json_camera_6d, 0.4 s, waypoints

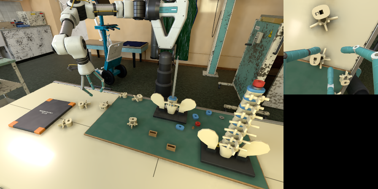R -284 -21 845, 6 71 70, 44 -65 62, 54, tips 0 -34 199, 29 17 200, -29 16 199. Base. Camera 1253, -1 -86 -52
{"arm": {"position": [-0.284, -0.021, 0.845], "rotation": [-0.894, -0.271, 0.356, 0.443, -0.646, 0.622], "gripper": 0.054, "thumb": [0.000, -0.034, 0.199], "index": [0.029, 0.017, 0.200], "middle": [-0.029, 0.016, 0.199]}, "base": [0.000, 0.000, 0.000]}

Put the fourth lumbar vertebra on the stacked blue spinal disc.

{"arm": {"position": [-0.242, 0.036, 0.829], "rotation": [-0.976, -0.101, 0.192, 0.194, -0.805, 0.561], "gripper": 0.054, "thumb": [0.000, -0.034, 0.199], "index": [0.029, 0.017, 0.200], "middle": [-0.029, 0.016, 0.199]}, "base": [0.000, 0.000, -0.001]}
